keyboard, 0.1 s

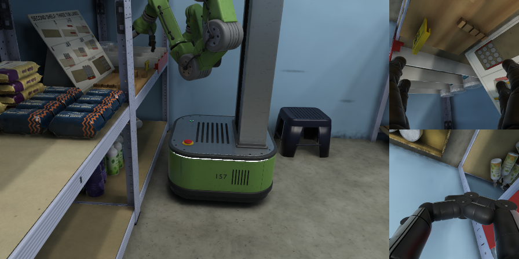R -38 321 1787, -16 96 23, -93 -7 -35, 0, tips 18 27 96, 18 -3 120, -18 54 147, -18 -54 147. L -248 207 1420, -43 78 46, -83 -13 -55, 126, tips 18 74 147, 18 -74 147, -18 -74 147, -18 74 147. Base. Camera 817, 1 39 92, 100 -3 0

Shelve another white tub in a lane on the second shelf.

R> d17 f22 s8 k2 e4 l3
